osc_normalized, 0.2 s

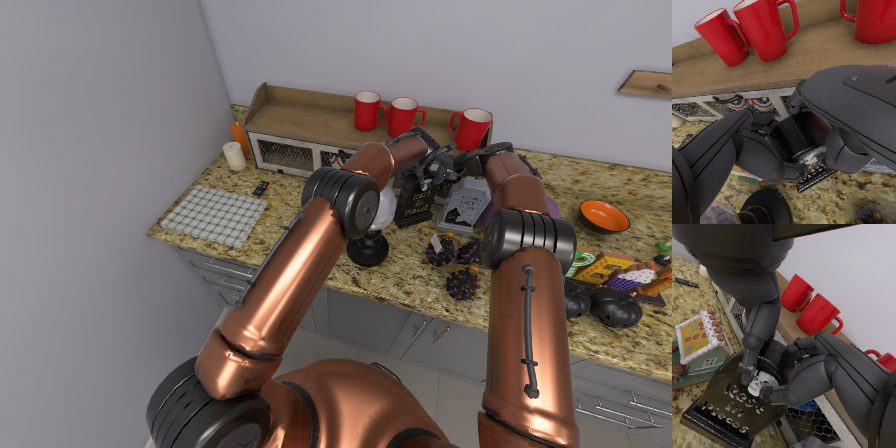R 727 -65 1139, 4 35 -94, 82 53 23, 44, tips 13 11 104, 18 67 105, 3 67 105, -11 68 102. L 710 -38 1130, 10 -43 -90, -77 -60 20, 44, tips 12 -10 104, 18 -66 105, 3 -67 105, -11 -69 102. Camera 55 22 1668, 61 18 -77, 28 -96 0

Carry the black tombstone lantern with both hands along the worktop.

[-0.023, -0.018, 0.158, 0.000, 0.000, 0.000, 0.26, -0.006, 0.000, -0.001, 0.000, 0.000, 0.000, 0.000, 0.000, 0.000, 0.000, 0.000, 0.000, -0.023, -0.018, 0.164, 0.000, 0.000, 0.000, 0.29, 0.008, -0.003, 0.001, 0.000, 0.000, 0.000, 0.000, 0.000, 0.000, -0.001, 0.007, -0.004]
